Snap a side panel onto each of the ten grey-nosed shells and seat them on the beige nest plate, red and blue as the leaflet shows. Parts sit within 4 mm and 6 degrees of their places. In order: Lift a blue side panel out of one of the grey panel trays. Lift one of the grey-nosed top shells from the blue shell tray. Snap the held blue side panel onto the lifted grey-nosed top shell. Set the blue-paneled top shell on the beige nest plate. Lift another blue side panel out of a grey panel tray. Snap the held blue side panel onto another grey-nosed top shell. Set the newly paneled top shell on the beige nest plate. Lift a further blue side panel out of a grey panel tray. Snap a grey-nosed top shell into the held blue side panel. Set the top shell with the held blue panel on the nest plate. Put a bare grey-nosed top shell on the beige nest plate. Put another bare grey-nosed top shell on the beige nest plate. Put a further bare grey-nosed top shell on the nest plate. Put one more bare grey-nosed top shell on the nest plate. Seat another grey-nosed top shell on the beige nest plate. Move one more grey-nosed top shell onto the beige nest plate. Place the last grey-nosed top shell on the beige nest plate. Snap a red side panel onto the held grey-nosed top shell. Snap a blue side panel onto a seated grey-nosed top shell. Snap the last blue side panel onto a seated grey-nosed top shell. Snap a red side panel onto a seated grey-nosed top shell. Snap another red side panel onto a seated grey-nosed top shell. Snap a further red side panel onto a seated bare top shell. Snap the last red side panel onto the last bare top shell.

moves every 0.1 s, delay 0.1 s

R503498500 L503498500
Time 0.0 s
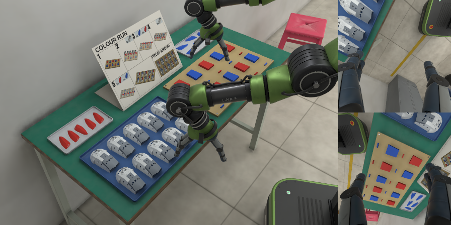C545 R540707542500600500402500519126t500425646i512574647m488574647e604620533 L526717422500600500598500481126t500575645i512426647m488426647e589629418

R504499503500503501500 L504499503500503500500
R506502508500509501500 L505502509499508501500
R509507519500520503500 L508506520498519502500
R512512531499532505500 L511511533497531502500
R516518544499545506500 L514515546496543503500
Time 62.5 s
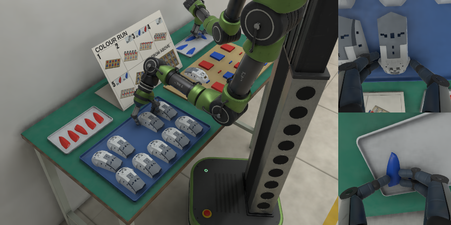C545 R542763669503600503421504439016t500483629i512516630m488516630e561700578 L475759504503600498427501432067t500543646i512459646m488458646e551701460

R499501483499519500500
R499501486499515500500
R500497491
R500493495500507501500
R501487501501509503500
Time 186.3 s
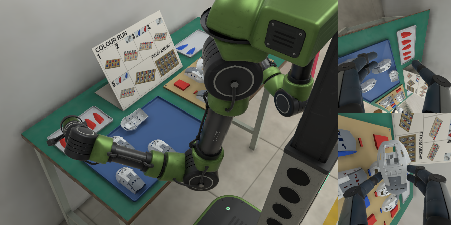C545 R548731567434566535442425533049t500467645i512533647m488533647e606703476 L423718438482587547452451573075t500547645i512454647m488454646e524703397

R575515558505455468500
R574515557505455467500
R574515557505455466500
R573515557506455466500
R573515557506455466500
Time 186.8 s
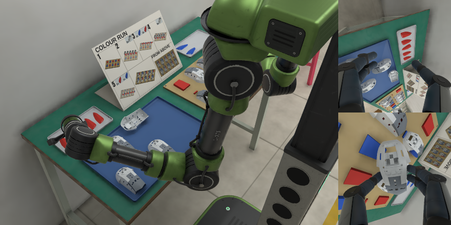C545 R576738589455589506412456482049t500467645i512533647m488533647e600701500 L423717438482587547453451573075t500547645i512454647m488454646e524703397

R572515556506455467500
R567514552506458468500
R560512547506462471500
R548509537505470477500
R534506526504478483500
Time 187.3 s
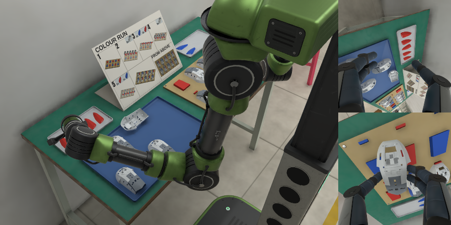C545 R601743609491600498425492434049t500467645i512533647m488533647e601698513 L423717438482587547453451573075t500547645i512454647m488454646e524703397

R520504515503487490500
R510502507502493495500
R504500503
hold
R501499500
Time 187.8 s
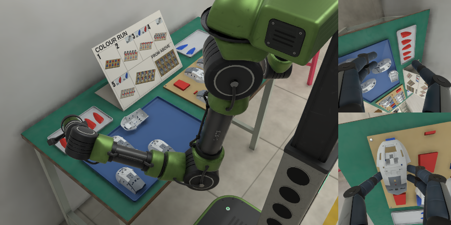C545 R606745613500600500433500425049t500467645i512533647m488533647e601698514 L423717438482587547452451573075t500547645i512454647m488454646e524703397

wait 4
R500499498
hold
hold
hold
R500503499
R500506499
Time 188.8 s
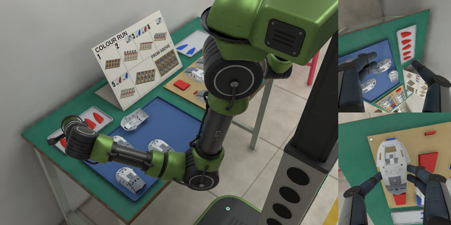C545 R606745613500600500433500425049t500467645i512533647m488533647e601698514 L423717438482587547453451573075t500547645i512454647m488454646e524703397

R500513499
R500518500500499501500
R500522500
R500523500t500512498
R500520499
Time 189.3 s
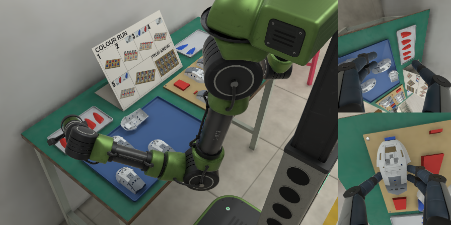C545 R606752613499600500434499425049t500467645i512533647m488533647e601698514 L423717438482587547452451573075t500547645i512454647m488454646e524703397

R500516499
R501511499
R501507499500500500500
hold
hold
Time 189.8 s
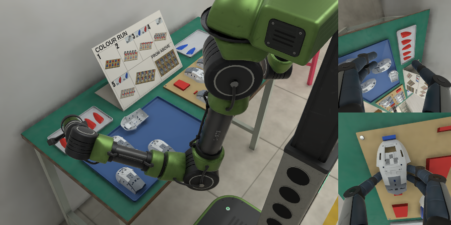C545 R606757613499600499434499425049t500467645i512533647m488533647e601698514 L423717438482587547452451573075t500547645i512454647m488454646e524703397

Rt500512498i500490498m500491498
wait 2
Rt500506499i500495499m500495499
Rt500500499i500499500m500500501
Rt500498500i500501500m500501500
Rt500497500i500503500m500503500
Rt500497500i500504500m500504500
Rt500494500i500506500m500506500
Rt500495500
Ri500503500
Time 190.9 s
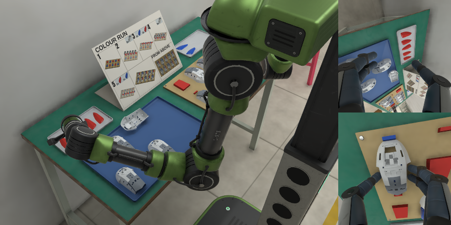C545 R606757613499600499434499425060t500461645i512538647m488538647e601698514 L423717438482587547452451573075t500547645i512454647m488454646e524703397

hold
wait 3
R500496500
R500491499
R499481499500501501500
R497469496500502502500
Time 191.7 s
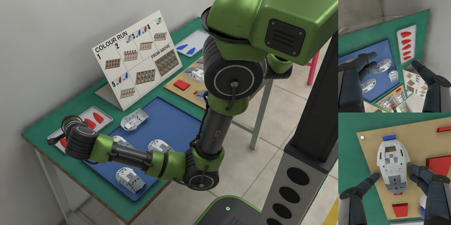C545 R606755613499600499434499425064t500459645i512540647m488540647e601698514 L423717438482587547452451573075t500547645i512454647m488454646e524703397

R490462491500507505500
R479461482499514510500
R464467471499523516500
R450477460499532522500
R439485452498539527500
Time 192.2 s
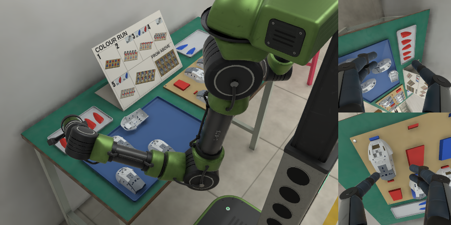C545 R596742606485599501421488440064t500459645i512540647m488540647e600699510 L423717438482587547452451573075t500547645i512454647m488454646e524703397

R432491446498543530500
R429493443498545531500
R428495442498546532500
R428495441498547532500
R428496441497547533500
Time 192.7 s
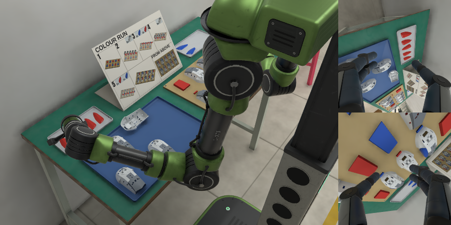C545 R568738585452585520412452492064t500459645i512540647m488540647e601703491 L423717438482587547452451573075t500547645i512454647m488454646e524703397

R427496441497547533500
R427496441498546533500
R427496440497546532500
R429497439497546531500
R433498435494544528500
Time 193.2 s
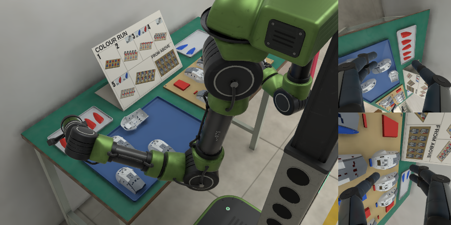C545 R540736563443563553450423539064t500459645i512540647m488540647e612702471 L423717438482587547452451573075t500547645i512454647m488454646e524703397

R440500429490542522500
R448502424484538516500
R455505418478535509500
R460506415474532504500
R464507413471531501500
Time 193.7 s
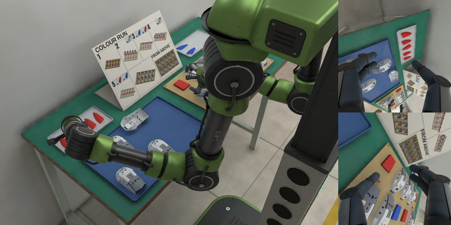C545 R520737534463566566494428569064t500459645i512540647m488540647e618702477 L423717438482587547452451573075t500547645i512454647m488454646e524703397

R466507412470530500500
R467508412469530500500
R467508412469529499500
R467508412468529499500
R467507412468530499500
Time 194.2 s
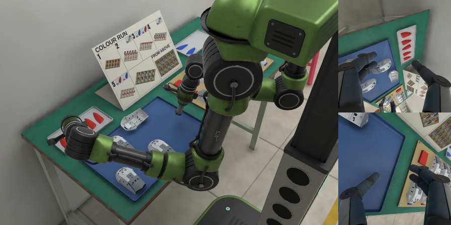C545 R507741500486588545526459588064t500459645i512540647m488540647e603703483 L423717438482587547452451573075t500547645i512454647m488454646e524703397

R467507413468530499500
R468507416469529500500
R471507422471527500500
R476506434476523500500
R482505450481517500500
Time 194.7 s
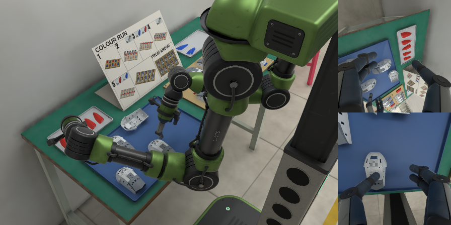C545 R496744468499599512558491581064t500459645i512540647m488540647e592702482 L423718438482587547452451573075t500547645i512454647m488454646e524703397

R488503467487511500500
hold
R498500492
hold
hold
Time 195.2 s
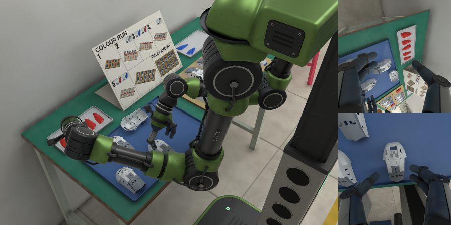C545 R493745460500600500565499576064t500459645i512540647m488540647e589702481 L423717438482587547452451573075t500547645i512454647m488454646e524703397

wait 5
R502500501
hold
hold
R501499501
hold
hold
R502503500500501500500
R502507500
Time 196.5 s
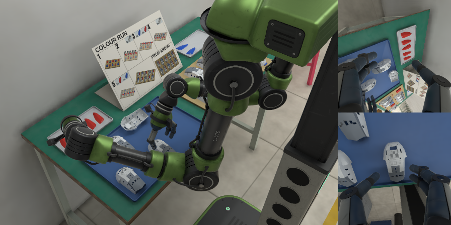C545 R493745460500600500565500576064t500459645i512540647m488540647e590702481 L423717438482587547452451573075t500547645i512454647m488454646e524703397

R503514501
R503520501500501500500
R504525501500502500500
R503528501
R503526501
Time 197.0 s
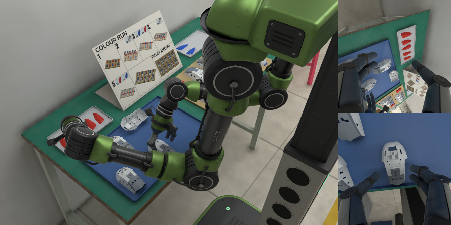C545 R494751460500600500567500574064t500459645i512540647m488540647e591702482 L423717438482587547452451573075t500547645i512454647m488454646e524703397

R502521500
R502514500
R502509500
hold
R501502500
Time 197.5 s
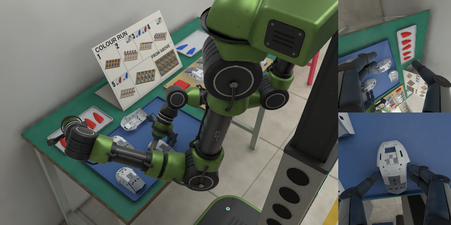C545 R494758460500600500567500574064t500459645i512540647m488540647e592702482 L423718438482587547452451573075t500547645i512454647m488454646e524703397

hold
hold
hold
Rt500504501i500496500m500496500
Rt500505501i500495500m500495500
Rt500505500i500495500m500495500
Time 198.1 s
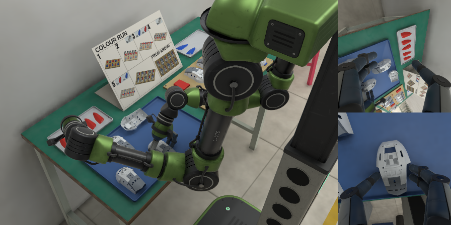C545 R494759460500600500567500574059t500461646i512537647m488538647e592702482 L423718438482587547452451573075t500547645i512454647m488454646e524703397

Rt500505500i500495500m500495500
Rt500501500i500499500m500499500
Rt500509498i500493499m500493499
Rt500520495i500485497m500485497
Rt500530490i500477494m500477494
Rt500525492i500479495m500479495
Rt500523493m500480495
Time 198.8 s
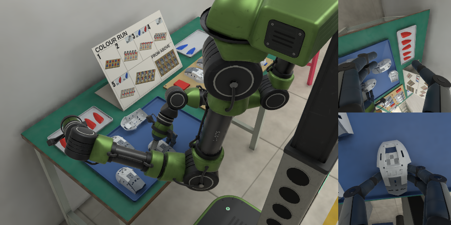C545 R494759460500600500567500574048t500468644i512533646m488533647e592702482 L423717438482587547452451573075t500547645i512454647m488454646e524703397

Rt500519495i500481496m500482496
R502496500t500517496i500483496m500483496
R502491500t500516497i500484497m500485497
R502480501501500500500t500515497i500485497
R502469504502499500500m500486497
R506459512506494500500i500486497
R511454523511488500500t500515497m500487498
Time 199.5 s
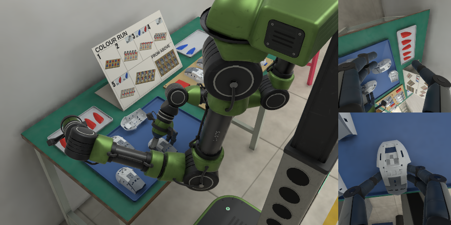C545 R494753461500600502567499574049t500467645i512533647m488533647e592702482 L423717438482587547452451573075t500547645i512454647m488454646e524703397

R518457540518479500500i500487498
R525462554525471500500t500514497
R530467567530465500500
R533470573534461500500
R535473577536459499500t500513497i500488497m500488497
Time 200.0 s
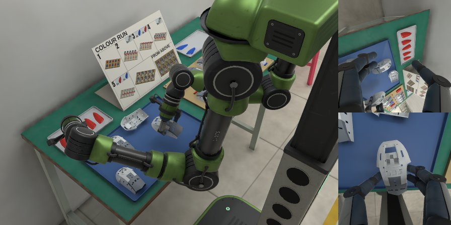C545 R501737479493596528540477589049t500467645i512533647m488533647e596703483 L423718438482587547452451573075t500547645i512454647m488454646e524703397

R536474578537458499500m500489498
R537474579537458499500t500513498
R538474580537458499500i500489498
R538475580537458499500
R539476580537458498500
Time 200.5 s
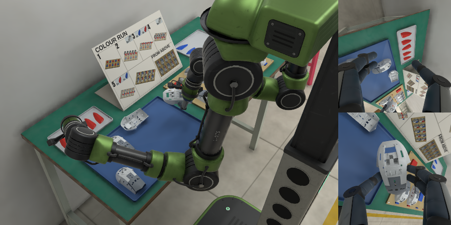C545 R513727511466573559493436576049t500467645i512533646m488532647e614702481 L423717438482587547452451573075t500547645i512454647m488454646e524703397

R542480578534458496500
R546486575529457492500
R553497571521457486500
R559507566514457479500t500512497i500490498m500490498
R565516562508457472500
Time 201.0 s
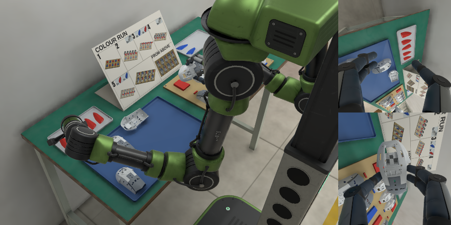C545 R528720541436555554455416531049t500467645i512533646m488532647e622700468 L423717438482586547452451573075t500547645i512454647m488454646e524703397

R569522559504458468500
R572525557502458465500t500512498
R573527556501459464500
R573527556500459463500
R573527556500459462500
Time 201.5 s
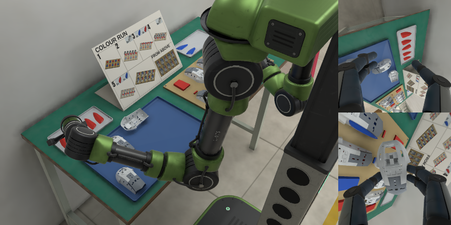C545 R553730564442578522419443489049t500467645i512533646m488532647e606703478 L423717438482587547452451573075t500547645i512454647m488454646e524703397

R571527556500459462500
R570527555501459462500
R565525552501461464500
R559523546501465467500
R546518536501473474500
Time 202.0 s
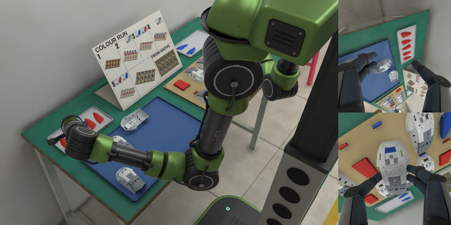C545 R579740585479598501420484442048t500467645i512533646m488532647e600702494 L423717438482587547452451573075t500547645i512454647m488454646e524703397

R534513526501480481500
R520507515
R511503507501494494500
hold
hold
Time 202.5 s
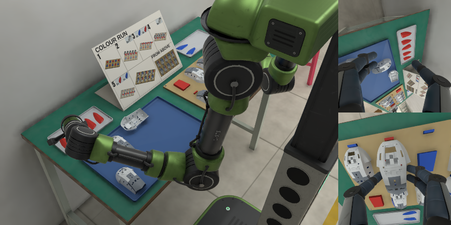C545 R590745593500600499433499426048t500467645i512533646m488532647e600702498 L423717438482587547452451573075t500547645i512454647m488454646e524703397

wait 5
R500500499
hold
hold
R500502499
R501506499
R501512499500499501500
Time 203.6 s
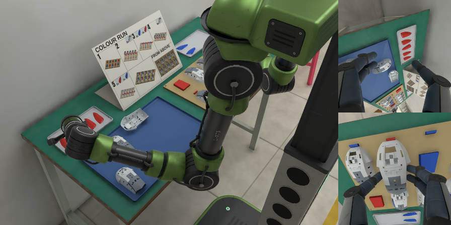C545 R590745593501600500433500426048t500467645i512533646m488532647e600702498 L423717438482587547452451573075t500547645i512454647m488454646e524703397

R501517499
R500522499500499501500
R500523499500499501500
R500521499
R501516499
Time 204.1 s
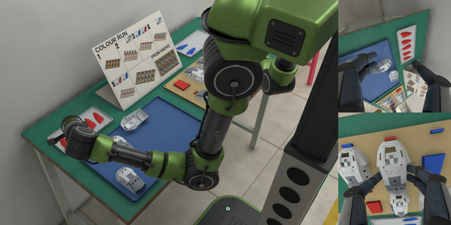C545 R590753593500600499434499425048t500467645i512533646m488532647e600702497 L423717438482587547452451573075t500547645i512454647m488454646e524703397

R501511499
R501506499
R500503499
hold
hold
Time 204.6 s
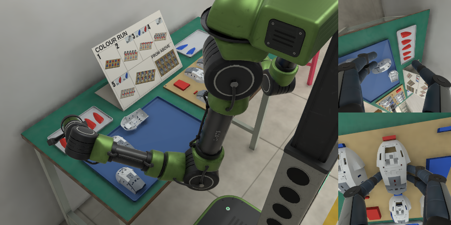C545 R590756593499600500434499425048t500467645i512533646m488532647e600702496 L423717438482587547452451573075t500547645i512454647m488454646e524703397

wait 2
Rt500506499i500495499m500495499
Rt500501500i500500501m500500501
Rt500498500i500502500m500502500
Rt500497500i500503500m500503500
Rt500496500i500504500m500504500
Rt500494500i500505500m500506500
hold
Rt500497500
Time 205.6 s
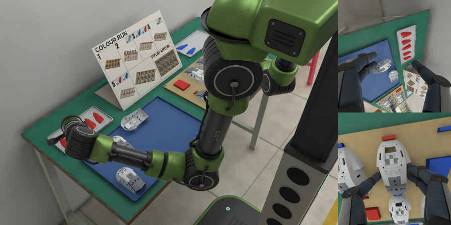C545 R590757593499600500434499425060t500461645i512538647m488538647e600702496 L423717438482587547452451573075t500547645i512454647m488454646e524703397

hold
Ri500501500
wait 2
R501497500
R501492499
R500483499500500501500
R499472498500501502500
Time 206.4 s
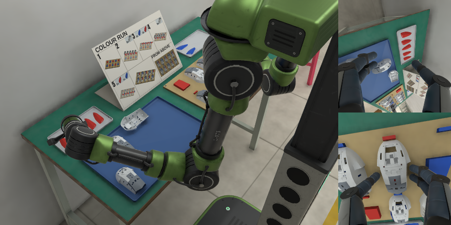C545 R590755593499600500434499425064t500459645i512540647m488540647e600702496 L423717438482587547452451573075t500547645i512454647m488454646e524703397

R492464493500504504500
R483460485499509508500
R470463475498516513500
R456471464497523519500
R445479455496529524500
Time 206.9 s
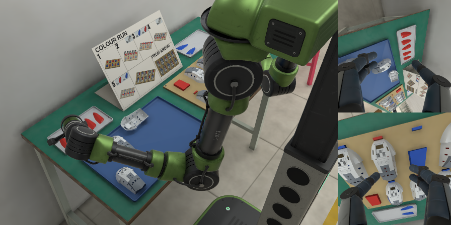C545 R582741587487599500425490435064t500459645i512540647m488540647e600702495 L423717438482587547452451573075t500547645i512454647m488454646e524703397

R437485448496533527500
R434488445495535529500
R432489443495536530500
R432490443495536530500
R432490442495536530500
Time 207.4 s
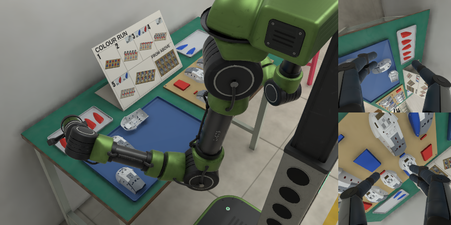C545 R556736567453588509414457474064t500459645i512540647m488540647e604703482 L423717438482587547452451573075t500547645i512454647m488454646e524703397

R432491442494536530500
R431491441494536531500
R431491441495536531500
R430491441495536531500
R431491441495536531500
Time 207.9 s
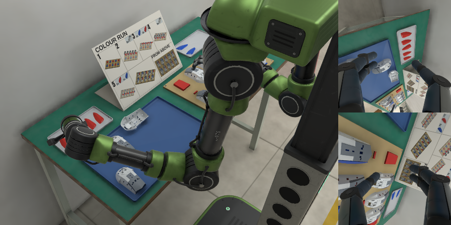C545 R529732545433566534435426515064t500459645i512540647m488540647e616701471 L423717438482587547452451573075t500547645i512454647m488454646e524703397

R431492441494536531500
R434493438492536528500
R438497433489535523500
R445500428485534517500
R452505422480533510500
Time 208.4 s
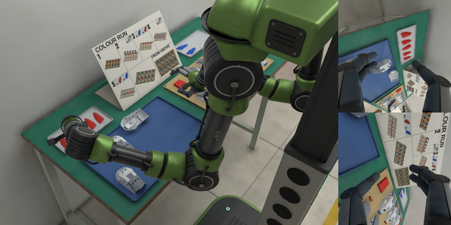C545 R504729522437548561478414546064t500459645i512540647m488540647e618702480 L423717438482587547452451573075t500547645i512454647m488454646e524703397

R458508418475532505500
R462510416472531501500
R465511415470531499500
R466512415469530497500
R467512415468530497500
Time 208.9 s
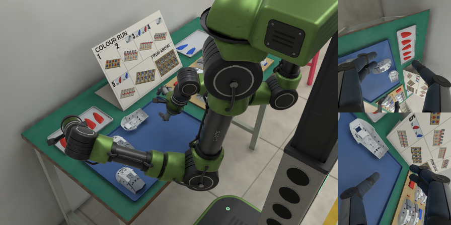C545 R489734490463569562506435576064t500459645i512540647m488540647e595703481 L423717438482587547452451573075t500547645i512454647m488454646e524703397

R467512416468530497500
R467512417468531497500
R467512417468531497500
R467512417468531497500
R467512417467531498500
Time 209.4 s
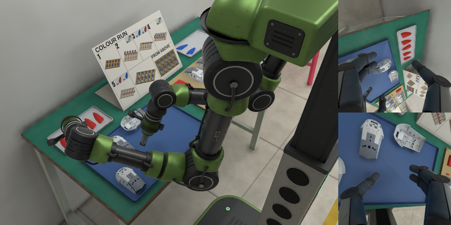C545 R477739458488591539539468587064t500459645i512540647m488540647e573698474 L423718438482587547452451573075t500547645i512454647m488454646e524703397

R468512421469529498500
R471512427471527498500
R476510439476523499500
R483507454481518499500
R489504469487512500500
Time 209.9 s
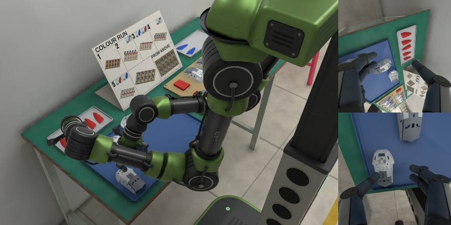C545 R467744430500600507566495575064t500459645i512540647m488540647e561692468 L423718438482587547452451573075t500547645i512454647m488454646e524703397

hold
hold
hold
hold
hold
hold
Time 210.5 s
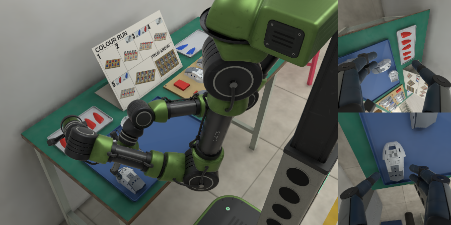C545 R465744426500600501571500571064t500459645i512540647m488540647e560691467 L423718438482587547452451573075t500547645i512454647m488454646e524703397

hold
hold
hold
R502499501
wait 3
R501503500
R502507500
R502514500
R502520500
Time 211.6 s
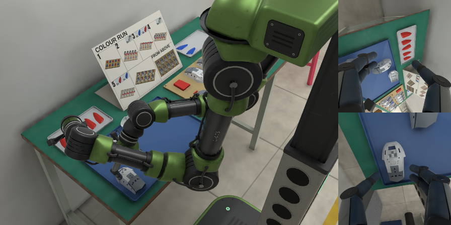C545 R466746426500600501570500571064t500459645i512540647m488540647e560691467 L423718438482587547452451573075t500547645i512454647m488454646e524703397

R502526500
R502528500
R502526501
R502521501
R502514500
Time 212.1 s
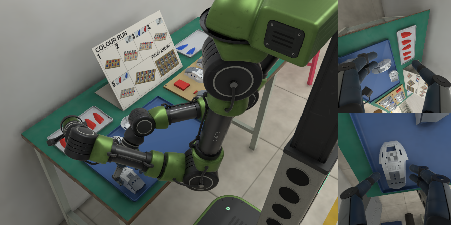C545 R466755426500600501570499571064t500459645i512540647m488540647e559691467 L423718438482587547452451573075t500547645i512454647m488454646e524703397

R502509500
hold
hold
R501500500
hold
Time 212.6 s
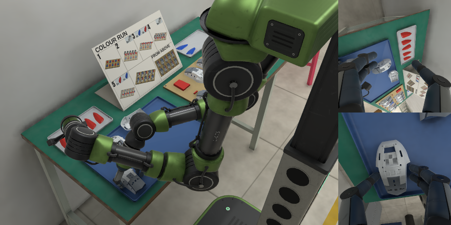C545 R466759426500600501570500571064t500459645i512540647m488540647e559691467 L423717438482587547452451573075t500547645i512454647m488454646e524703397

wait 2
Rt500505500i500495500m500495500
hold
Rt500505500i500495500m500495500
Rt500505500i500495500m500495500
Rt500503500i500497500m500497500
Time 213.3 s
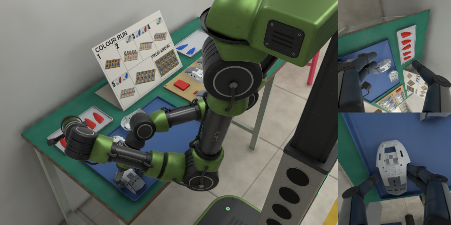C545 R466759426500600501571500571052t500465645i512534647m488534647e559691467 L423717438482587547452451573075t500547645i512454647m488454646e524703397

Rt500514497i500489498m500489498
Rt500525492i500481495m500481495
Rt500529490i500477494m500478494
Rt500524493i500480495m500481495
Rt500522494
R501498500t500519495i500482496m500482496
R501495500t500518496i500483497m500484497
R501487501t500517497i500484497
